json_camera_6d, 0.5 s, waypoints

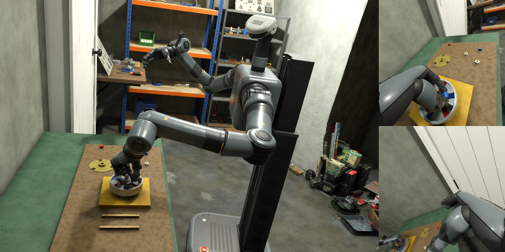R -155 -308 1461, -7 71 -71, -100 -9 1, 96, tips 17 -13 122, 29 106 124, 6 107 125, -18 107 121. L -191 167 1019, 11 85 52, 85 19 -50, 1, tips 16 -33 124, 24 -57 125, 6 -44 69, -13 -41 62. Camera 648, 13 -91 -38
{"right": {"position": [-0.155, -0.308, 1.461], "rotation": [0.058, -0.703, -0.709, -0.996, -0.088, 0.006], "gripper": 0.096, "thumb": [0.017, -0.013, 0.122], "index": [0.029, 0.106, 0.124], "middle": [0.006, 0.107, 0.125], "ring": [-0.018, 0.107, 0.121]}, "left": {"position": [-0.191, 0.167, 1.019], "rotation": [0.521, -0.495, 0.695, 0.846, 0.193, -0.497], "gripper": 0.001, "thumb": [0.016, -0.033, 0.124], "index": [0.024, -0.057, 0.125], "middle": [0.006, -0.044, 0.069], "ring": [-0.013, -0.041, 0.062]}}

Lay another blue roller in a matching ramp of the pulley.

{"right": {"position": [-0.154, -0.308, 1.462], "rotation": [0.058, -0.703, -0.709, -0.996, -0.088, 0.005], "gripper": 0.096, "thumb": [0.017, -0.013, 0.122], "index": [0.029, 0.106, 0.124], "middle": [0.006, 0.107, 0.125], "ring": [-0.018, 0.107, 0.121]}, "left": {"position": [-0.192, 0.170, 1.020], "rotation": [0.521, -0.495, 0.695, 0.846, 0.193, -0.496], "gripper": 0.000, "thumb": [0.018, -0.038, 0.122], "index": [0.024, -0.053, 0.123], "middle": [0.006, -0.044, 0.069], "ring": [-0.013, -0.041, 0.062]}}
